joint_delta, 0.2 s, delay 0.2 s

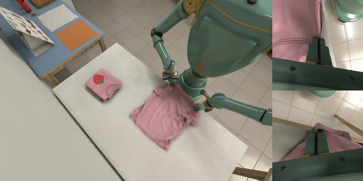R joints 21 35 -57 115 -164 98 174, 278 -94 24, -9 29 -95, -58 76 29, 3. L joints 81 43 -129 119 -146 52 -39, 310 165 27, 5 -21 -98, -86 49 -15, 3. Torso joints 401. Base. Camera 807 65 948, -28 -31 -91, -70 71 -2

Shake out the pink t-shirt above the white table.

R499501501501501500499519 L500501500497504497497519 B500500500
